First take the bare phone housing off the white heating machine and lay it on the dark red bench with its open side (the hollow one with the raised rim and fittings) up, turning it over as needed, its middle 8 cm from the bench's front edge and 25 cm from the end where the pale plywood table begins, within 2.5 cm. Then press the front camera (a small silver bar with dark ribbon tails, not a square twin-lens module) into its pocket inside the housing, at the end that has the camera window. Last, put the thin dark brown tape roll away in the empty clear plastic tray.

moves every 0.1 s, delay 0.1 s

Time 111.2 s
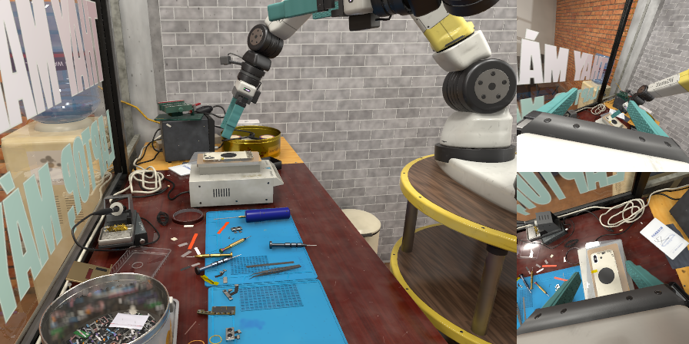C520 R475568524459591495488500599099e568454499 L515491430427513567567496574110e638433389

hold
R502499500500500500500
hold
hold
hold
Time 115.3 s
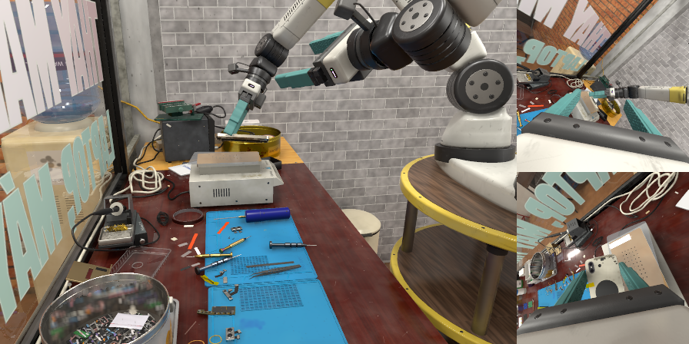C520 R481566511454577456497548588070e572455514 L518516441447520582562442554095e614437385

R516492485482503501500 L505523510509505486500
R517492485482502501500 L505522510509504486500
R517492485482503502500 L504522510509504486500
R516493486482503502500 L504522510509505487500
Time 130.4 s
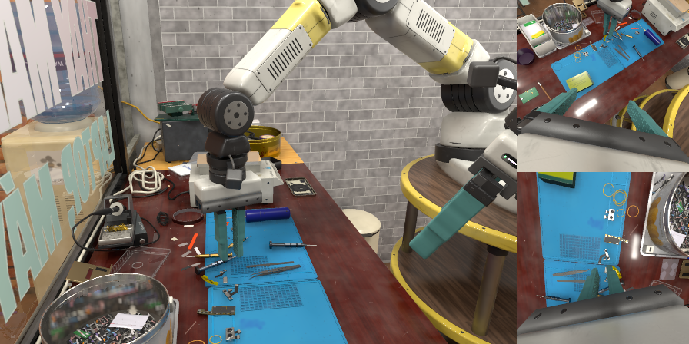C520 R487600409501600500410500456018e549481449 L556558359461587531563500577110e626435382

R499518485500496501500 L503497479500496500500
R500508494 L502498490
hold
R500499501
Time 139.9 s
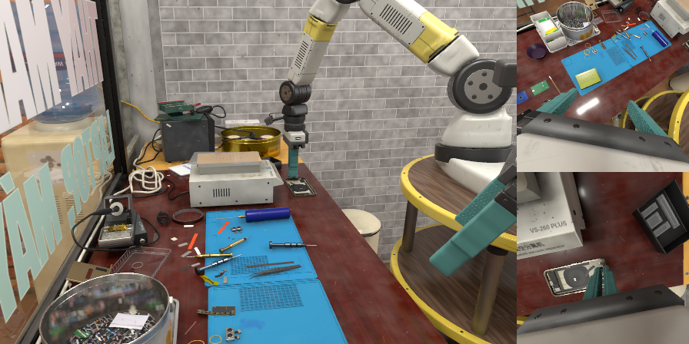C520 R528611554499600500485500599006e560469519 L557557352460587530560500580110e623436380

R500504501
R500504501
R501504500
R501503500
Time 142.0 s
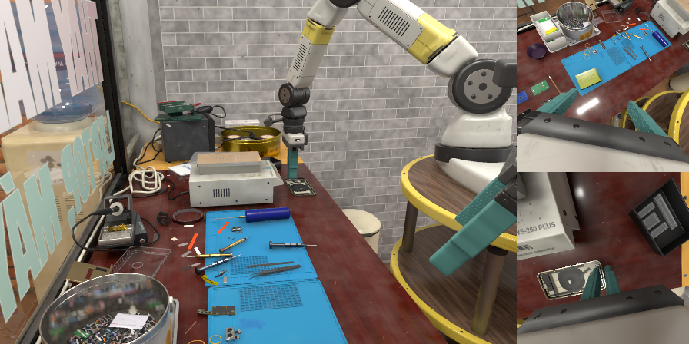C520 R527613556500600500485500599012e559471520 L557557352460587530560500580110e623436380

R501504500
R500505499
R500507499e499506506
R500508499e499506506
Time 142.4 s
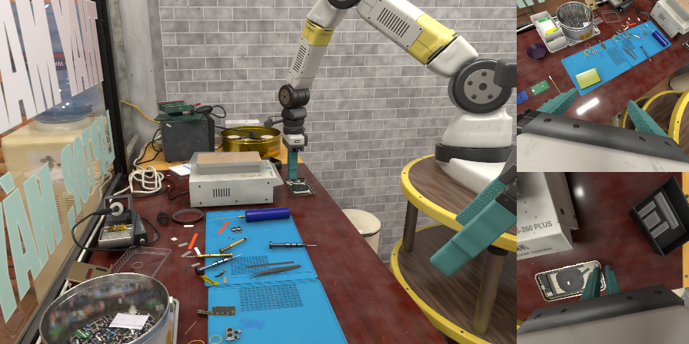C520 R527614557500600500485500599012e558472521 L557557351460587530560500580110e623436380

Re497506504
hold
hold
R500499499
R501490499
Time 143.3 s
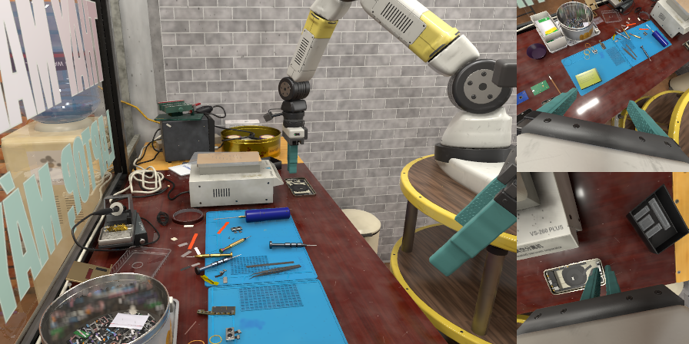C520 R527607556500600500486500599012e562467519 L557557352460587530560500580110e623436380

R502489499
R501496499
hold
hold
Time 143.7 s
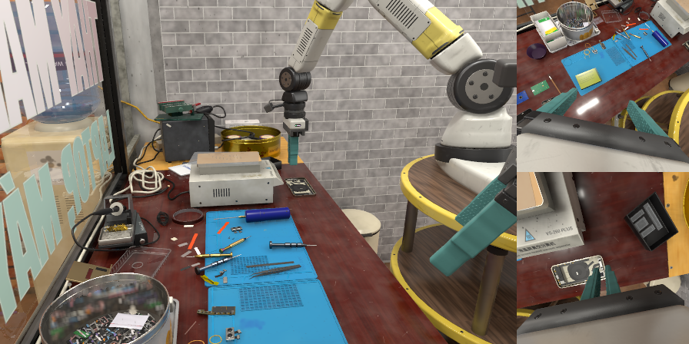C520 R527601556500600500486500599012e564463517 L557557352460587530560500580110e623436380

R499490497500500500510
R497478493
R496467489
R494460486
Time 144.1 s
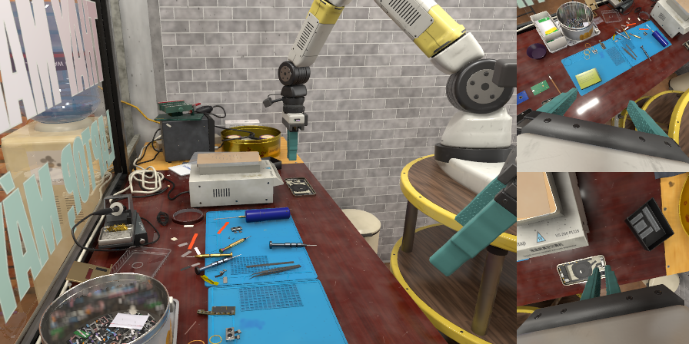C520 R526595554500600500486500599012e566461514 L557557352460587530560500580110e623436380

R488458481500500501500
R481461474500501503500
R473472468500502505500
R467484464499503507500
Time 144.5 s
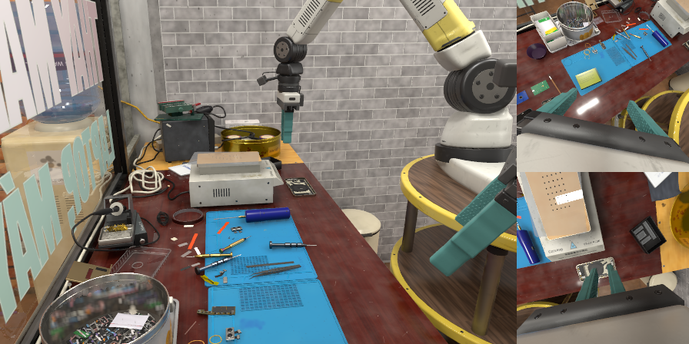C520 R520578544496600500487499599022e573451505 L557557351460587530560500580110e623436380

R464493461499504508500
R463498461500504509500
R463500461500504509500 L501499500
R463499461499504509500
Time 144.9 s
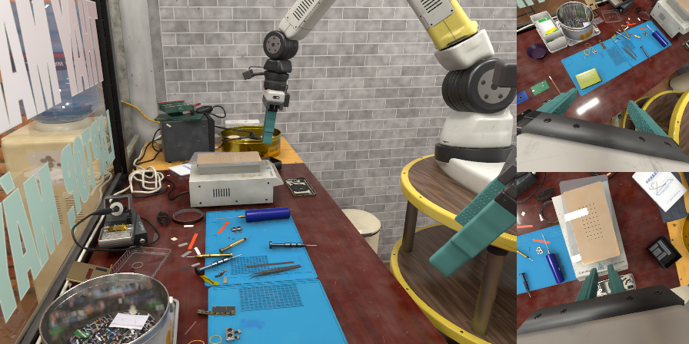C520 R504576527484599500492498600022e573449497 L557557351460587530560500580110e623436380

R462498461499503509500e491504486
R462499462500503509500e490505484
R463499462500504509500
R463499461500504509500
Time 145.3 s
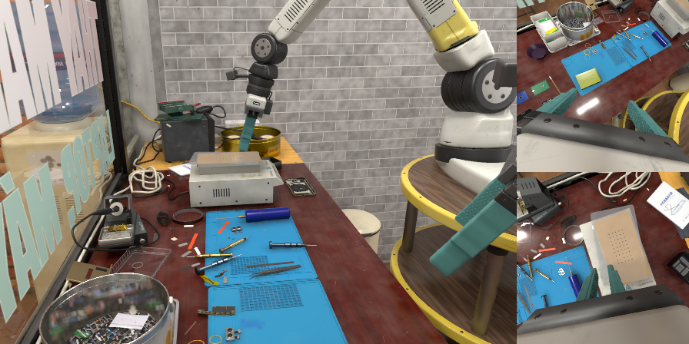C520 R487575510472596501498499600022e570451490 L557557351460587530560500580110e623436380

R463499462500504509500
R463501462500503509500e485513471
R464509464499503508500e480519468
R466518467499503507500e477525470
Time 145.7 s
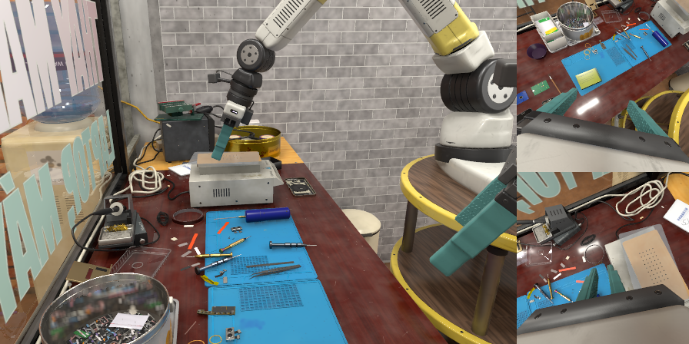C520 R470576492460592502504499600022e564455478 L557557351460587530560500580110e623436380

R470529473500502505500e474530475
R475537478e472534482
R480539483500500502500e474534490
R485535488
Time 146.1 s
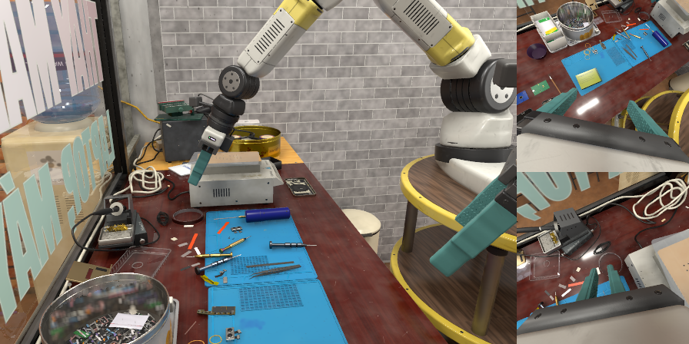C520 R457592480455589503507500600022e551471466 L557557351460587530560500580110e623436380

R489527492
R493519495
R497509498
hold
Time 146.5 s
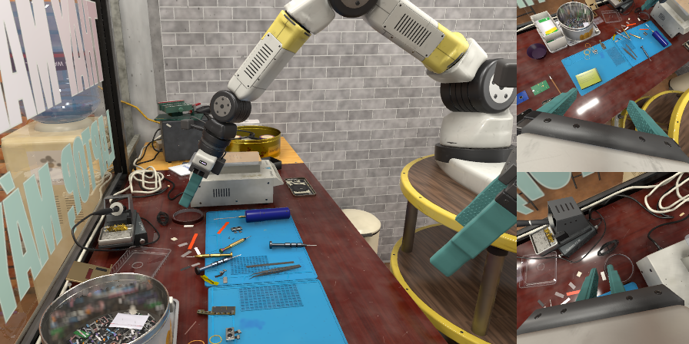C520 R453601477455589503507500600022e547478464 L557557351460587530560500580110e623436380

R501499500
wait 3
R501499501
R501499502
hold
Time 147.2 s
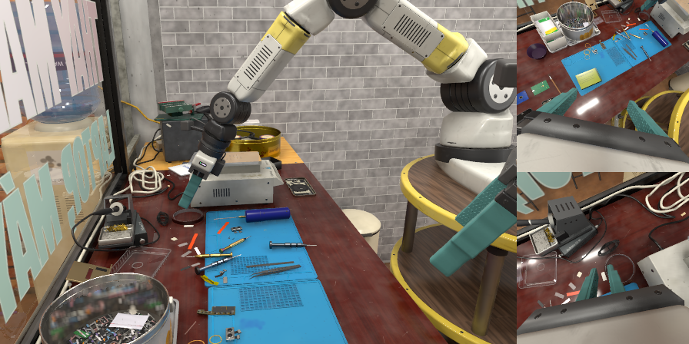C520 R453601477454589503506500600022e546478465 L557557351460587530560500580110e623436380

hold
hold
R498508501500500500495
R495518501
R495522501
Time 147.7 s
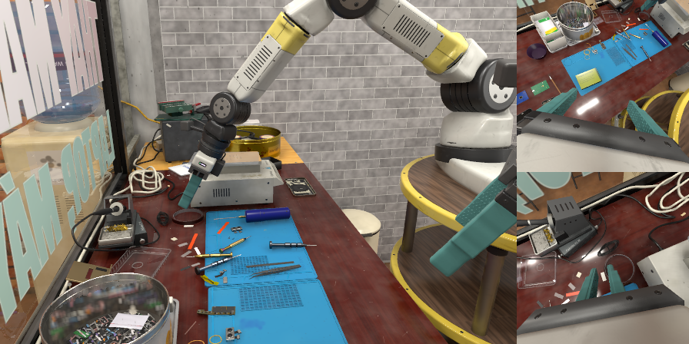C520 R453602477454589503506500600022e545479465 L557557351460587530560500580110e623436380

R496520501
R499517500
R500513501
R500507501
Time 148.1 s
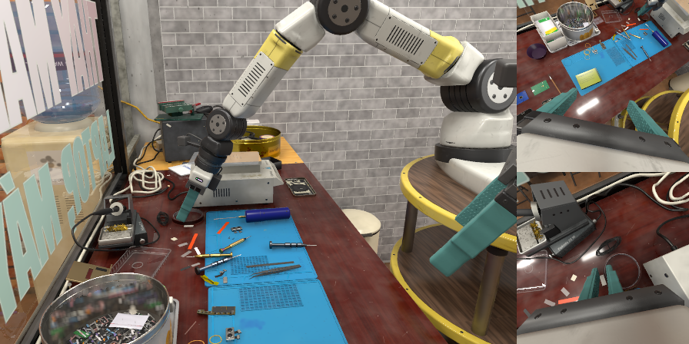C520 R451612477455589503506500600017e541486466 L557557351460587530560500580110e623436380

R501502500
hold
hold
R501500501
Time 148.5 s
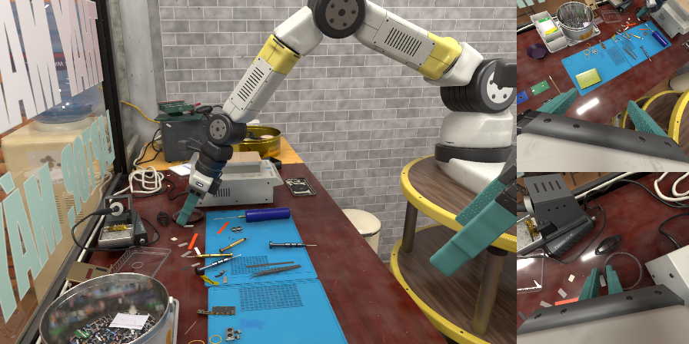C520 R451613477454589503506500600017e541488467 L557557351460587530560500580110e623436380

R501501501500500500495
hold
hold
hold
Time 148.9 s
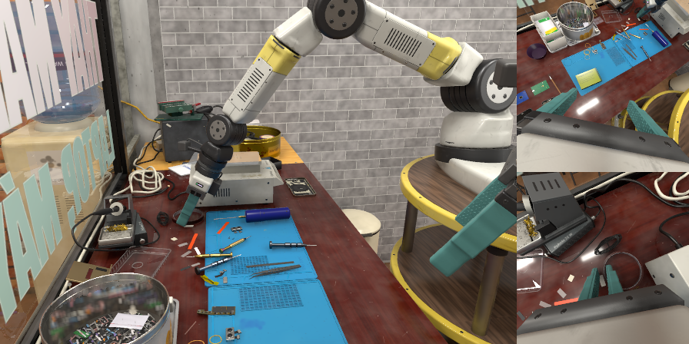C520 R451614478455589503506500600013e540488467 L557557351460587530560500580110e623436380

R501499500500500500496
hold
R501499500500500500497
hold
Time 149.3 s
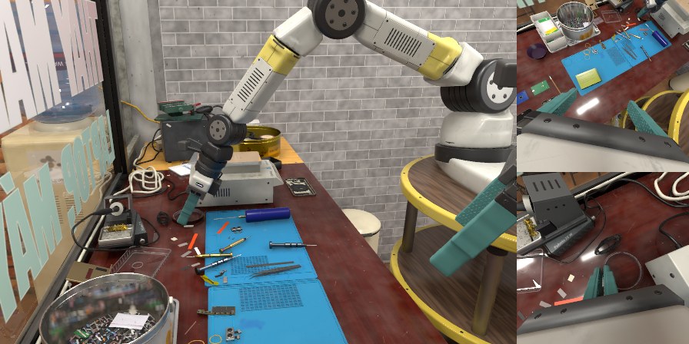C520 R451614477455589503506500600005e540488466 L557557351460587530560500580110e623436380

R501498500
R501489500
R501480498500499500500
R504478486500496500505
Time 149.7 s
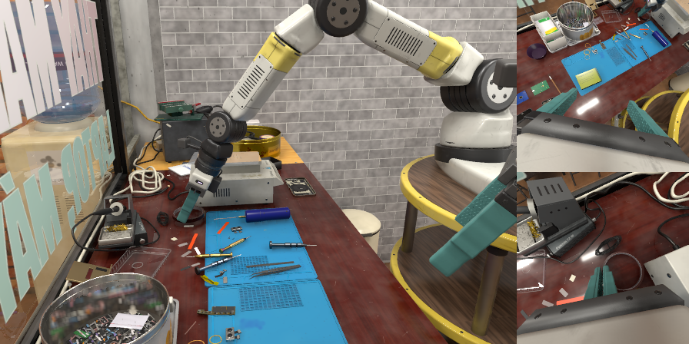C520 R451611477455589503506500600005e541487466 L557557351460587530560500580110e623436380

R507481472500492500500
R511488458500488500500
R513495452500486500500
R513498449500485500500
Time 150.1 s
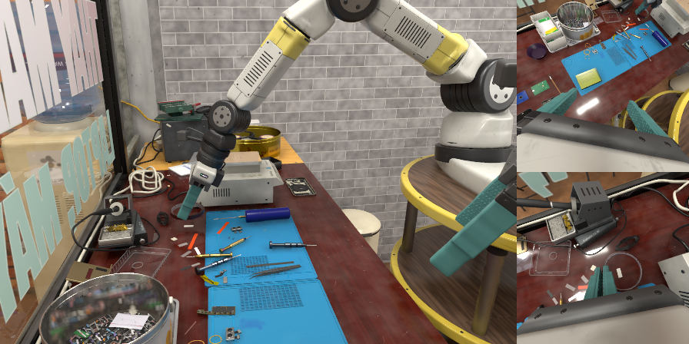C520 R454605463455589497492499600005e545480463 L557557351460587530560500580110e623436380

R513498449499485500500
R513498448499484500500
R513499449500484500500
R513499449500485501500
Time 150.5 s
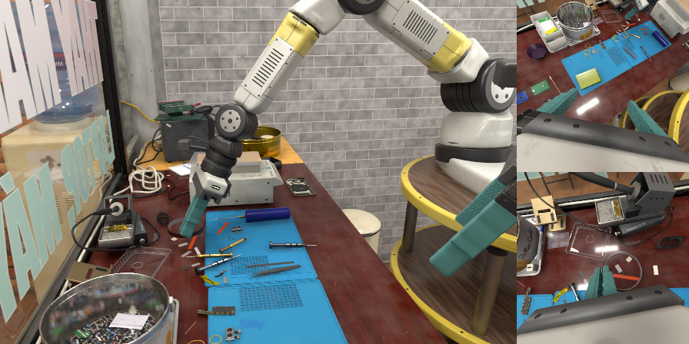C520 R460604440457589486469500595005e548478459 L557557351460587530560500580110e623436380

R511499450499486501500
R497502460499487500500e494514492
R481506472500490500500e487525493
R470508488500495500500e484531496
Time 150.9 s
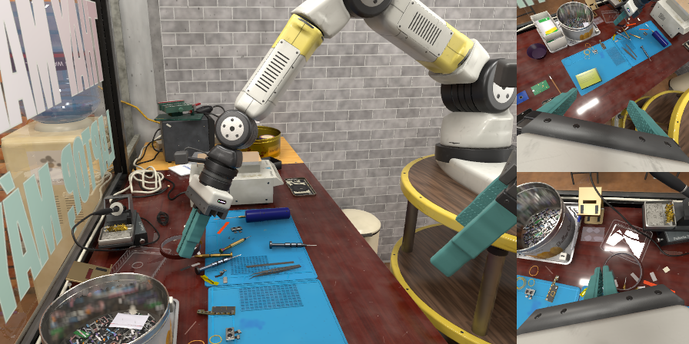C520 R461605421460589478450499587005e548480454 L557557351460587530560500580110e623436380

R467508501e484531499
R472506506e487527501
R481504505499500501500e491521501
R490501503
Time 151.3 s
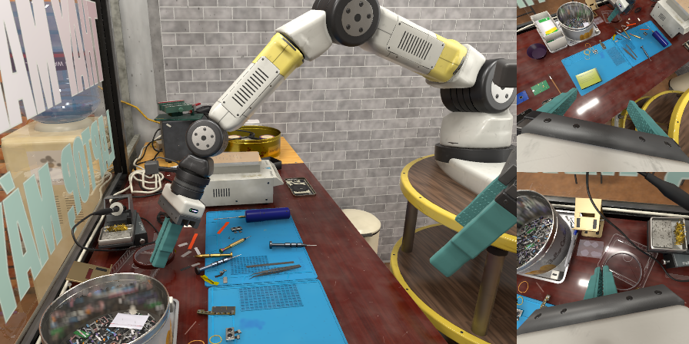C520 R448609420461589477448500586005e542492452 L557557351460587530560500580110e623436380

hold
hold
hold
R497501501
R492502502
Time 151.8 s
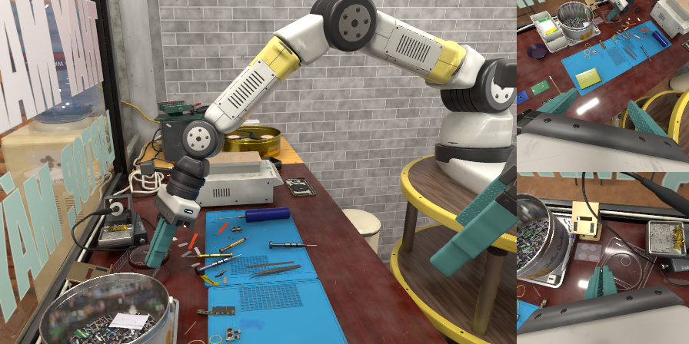C520 R446609420460589476448500585005e541494452 L557557351460587530560500580110e623436380

R489502503501500502500
R489501503501500505500
R493502502501500507500
R497504502501500508500
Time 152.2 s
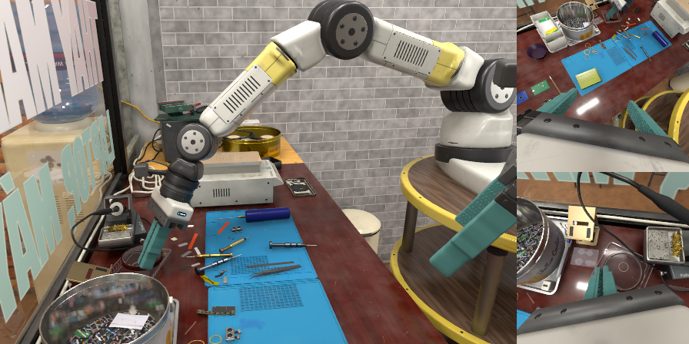C520 R442610421458588477448497585005e540498452 L557557351460587530560500580110e623436380

R502502501
R505500501
R505500500
R503500500500500499500
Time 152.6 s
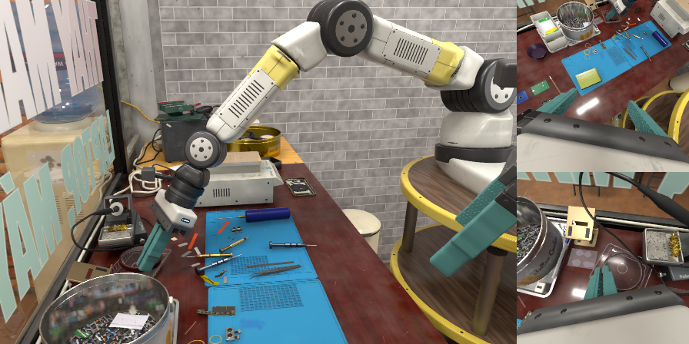C520 R442611421452585478448493585005e540497453 L557557351460587530560500580110e623436380

R501501500499500496500
R501502501499500494500
R501502501499500494500
R501501501499500495500
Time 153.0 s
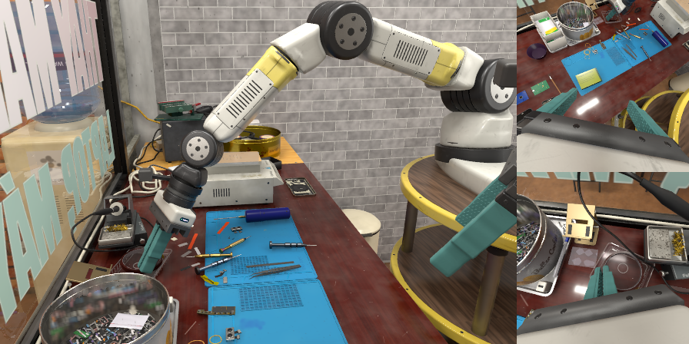C520 R442612421456587477448496585005e540498452 L557557351460587530560500580110e623436380

hold
R501499501500500499500
hold
hold
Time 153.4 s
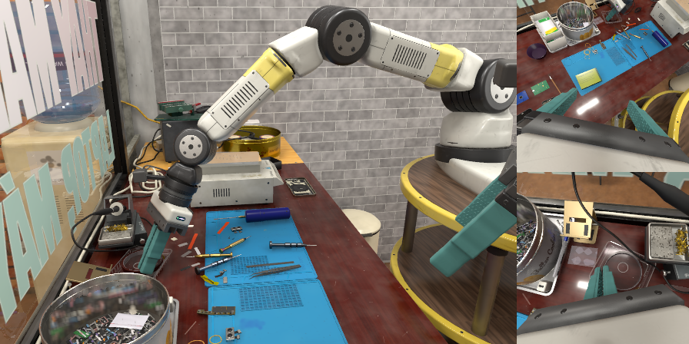C520 R442613421460589477448499585005e539500452 L557557351460587530560500580110e623436380

R501499501500500500510
R501499501500500500505
hold
hold
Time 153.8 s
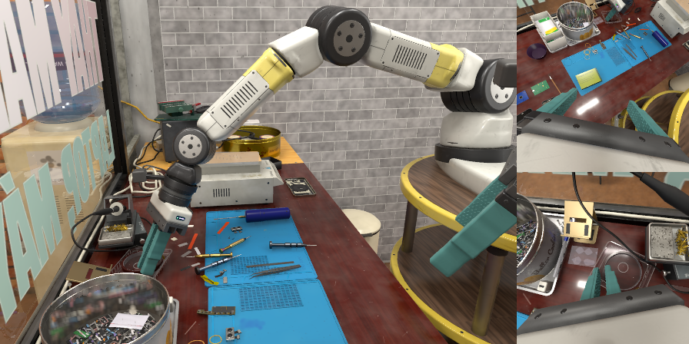C520 R442613421461589477448499585015e539500452 L557557351460587530560500580110e623436380

hold
hold
R501498501
R503490502
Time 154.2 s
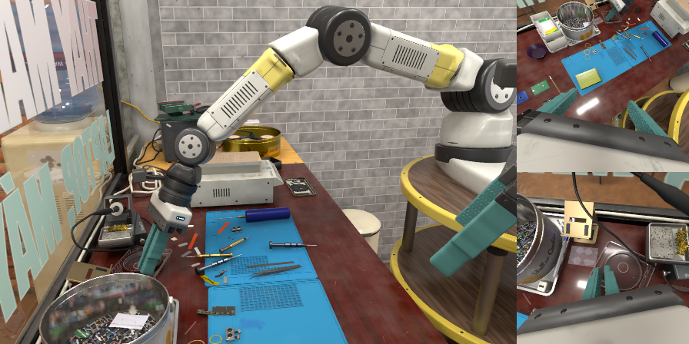C520 R442613421461589477448499585010e539500452 L557557351460587530560500580110e623436380

R506481504
R510474506
R515472509500500500540
R521468513500500500540
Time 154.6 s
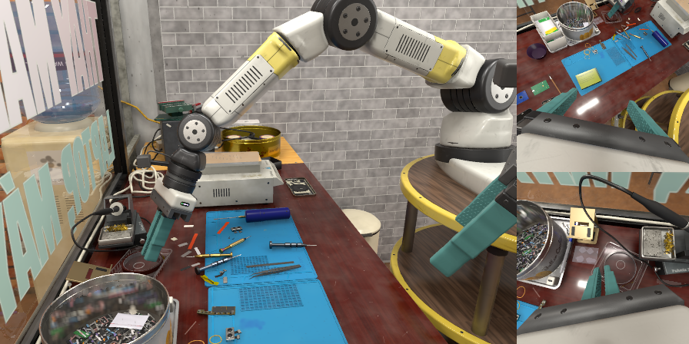C520 R445604423460589477448499585010e542493453 L557557351460587530560500580110e623436380

R526465516500500500540
R528464517500500499540
R529465517500500499540
R527468516500500499540
